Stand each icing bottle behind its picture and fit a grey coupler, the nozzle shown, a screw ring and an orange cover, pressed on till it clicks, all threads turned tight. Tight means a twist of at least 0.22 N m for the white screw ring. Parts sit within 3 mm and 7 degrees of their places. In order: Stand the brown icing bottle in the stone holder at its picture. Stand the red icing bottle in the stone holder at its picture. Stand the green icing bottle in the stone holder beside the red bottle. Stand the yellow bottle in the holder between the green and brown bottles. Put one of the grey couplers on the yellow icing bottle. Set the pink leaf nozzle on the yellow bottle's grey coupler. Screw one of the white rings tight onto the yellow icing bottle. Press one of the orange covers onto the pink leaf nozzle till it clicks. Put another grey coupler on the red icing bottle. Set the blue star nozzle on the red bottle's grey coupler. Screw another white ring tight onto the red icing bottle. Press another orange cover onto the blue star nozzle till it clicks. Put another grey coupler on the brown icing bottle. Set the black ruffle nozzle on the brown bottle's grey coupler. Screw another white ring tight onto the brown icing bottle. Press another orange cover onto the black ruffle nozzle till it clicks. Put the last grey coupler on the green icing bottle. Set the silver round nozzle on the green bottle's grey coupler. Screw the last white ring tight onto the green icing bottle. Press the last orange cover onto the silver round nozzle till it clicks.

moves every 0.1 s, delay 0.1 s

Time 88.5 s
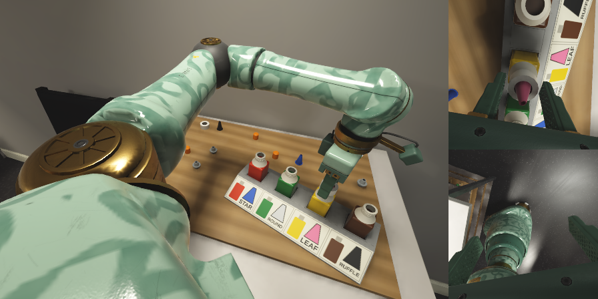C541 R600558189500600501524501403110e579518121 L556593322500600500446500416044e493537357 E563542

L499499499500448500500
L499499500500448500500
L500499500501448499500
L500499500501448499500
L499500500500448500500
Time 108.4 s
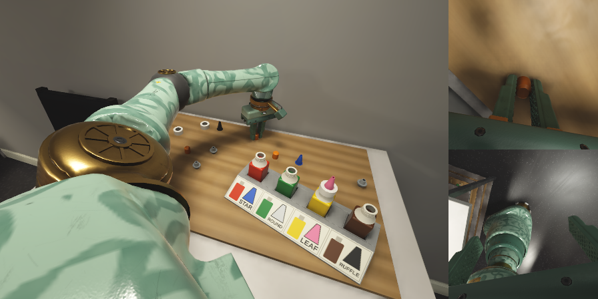C541 R600558189500600501524501403110e579518121 L528619398500600500409500460018e468554358 E563542

L503476492500499500500
L508468479500495500500
L512467466500491500500
L515469459500486500500
L516471456499482500500
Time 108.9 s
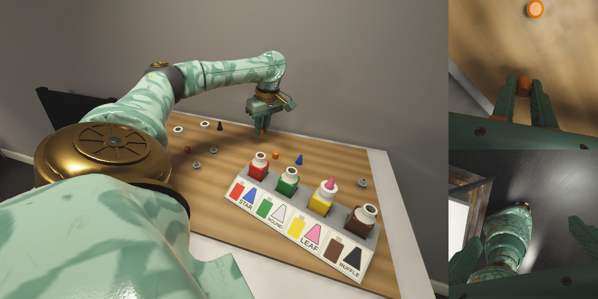C541 R600558189500600501524501403110e579518121 L532605388501600501413501451018e465549359 E563542

L517473454499481500500
L518475453499480500500
L518477453499480500500
L518478452499480500500
L518479452499480500500
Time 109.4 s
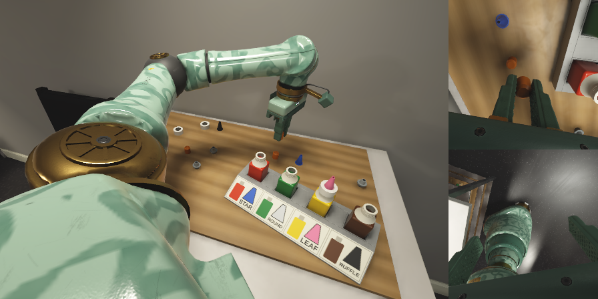C541 R600558189500600501524501403110e579518121 L541591363501600501436501423018e470544360 E563542

L518480452499480500500
L519481450500480500500
L519483450500481500500
L519485450499481500500
L518487452499481500500
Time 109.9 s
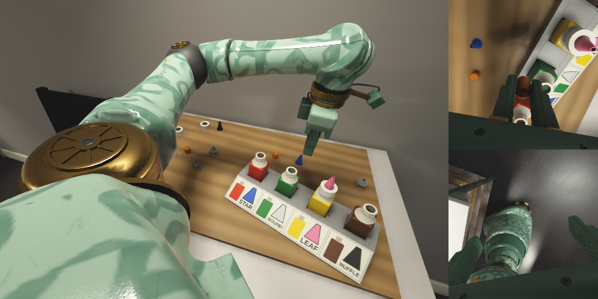C541 R600558189500600501524501403110e579518121 L551582337500600501468501405018e485538358 E563542

L514495461499484500500
L510502471499488500500
L505503485499493500500
hold
hold
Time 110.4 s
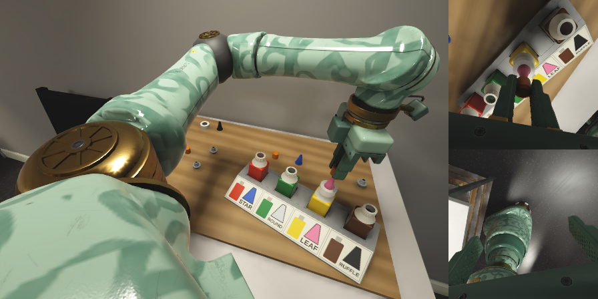C541 R600558189500600501524501403110e579518121 L557580321499600500489500401018e494535356 E563542

L499505500
L500509500
L500512500
L500512500
L499511500
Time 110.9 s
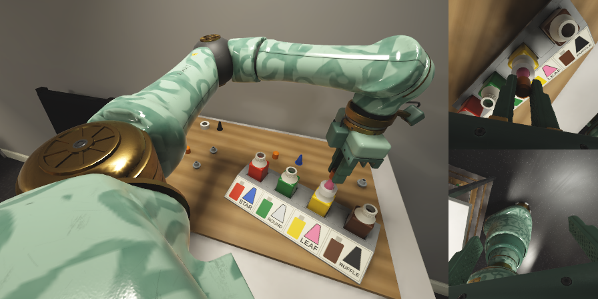C541 R600558189500600501524501403110e579518121 L557584321499600500489499401018e494538356 E563542

L499510500
L500509500
L500511500
L500513500500500500500
L500514500
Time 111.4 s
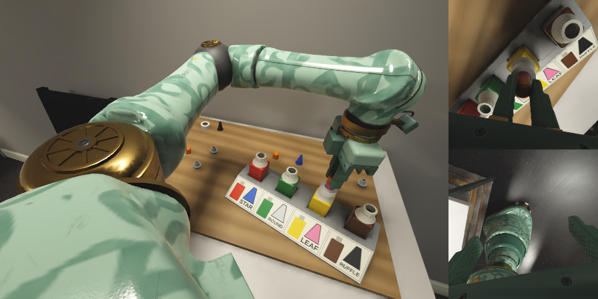C541 R600558189500600501524501403110e579518122 L557587322500600500489500401018e494539357 E563542

hold
hold
L500506500
L500501500
L500497500
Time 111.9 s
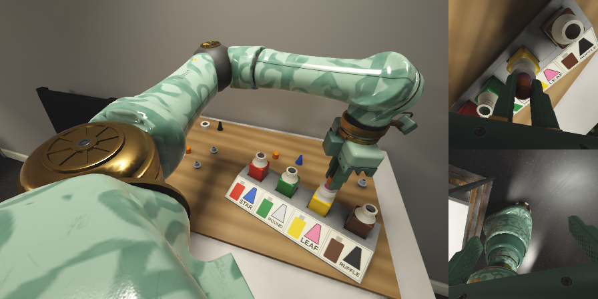C541 R600558189500600501524501403110e579518121 L557588321500600500489500401018e493539357 E563542

L499493500
L499493500
hold
hold
hold
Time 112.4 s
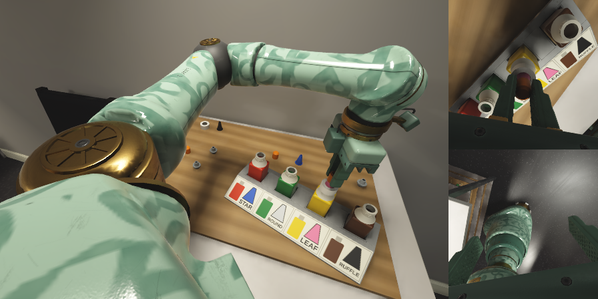C541 R600558189500600501524501403110e579518121 L557586321500600500489500401018e493538356 E563542

L499502500
L499505500
L500504500
L500501500
hold
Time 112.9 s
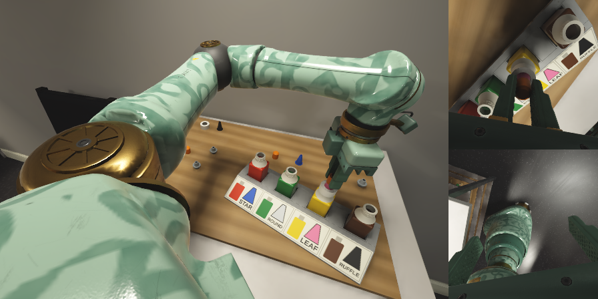C541 R600558189500600501524501403110e579518121 L557587321500600500489500401018e493539356 E563542

hold
L499500500500500500515
hold
hold
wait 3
L499488500
